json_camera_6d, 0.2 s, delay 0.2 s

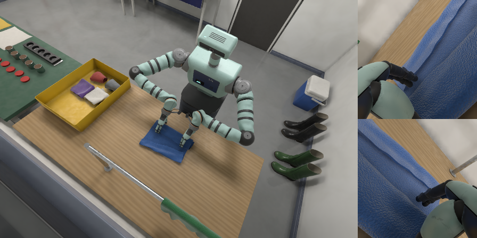R -116 58 1133, -13 56 82, -53 66 -53, 81, tips 12 -9 103, 18 85 106, 3 88 105. L 39 143 1098, -13 56 82, 53 -66 54, 81, tips 12 9 103, 18 -88 104, 4 -88 105. Base. Camera 1832, 10 -52 -85
{"right": {"position": [-0.116, 0.058, 1.133], "rotation": [0.836, 0.509, -0.207, -0.533, 0.658, -0.532], "gripper": 0.081, "thumb": [0.012, -0.009, 0.103], "index": [0.018, 0.085, 0.106], "middle": [0.003, 0.088, 0.105]}, "left": {"position": [0.039, 0.143, 1.098], "rotation": [-0.837, -0.503, 0.216, 0.532, -0.656, 0.536], "gripper": 0.081, "thumb": [0.012, 0.009, 0.103], "index": [0.018, -0.088, 0.104], "middle": [0.004, -0.088, 0.105]}, "base": [0.000, 0.000, 0.000]}

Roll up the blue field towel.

{"right": {"position": [-0.115, 0.059, 1.141], "rotation": [0.836, 0.509, -0.207, -0.530, 0.650, -0.544], "gripper": 0.081, "thumb": [0.012, -0.007, 0.104], "index": [0.018, 0.086, 0.105], "middle": [0.003, 0.086, 0.105]}, "left": {"position": [0.041, 0.144, 1.107], "rotation": [-0.837, -0.505, 0.213, 0.530, -0.648, 0.547], "gripper": 0.081, "thumb": [0.012, 0.007, 0.104], "index": [0.018, -0.086, 0.105], "middle": [0.004, -0.086, 0.105]}, "base": [0.000, 0.000, 0.000]}
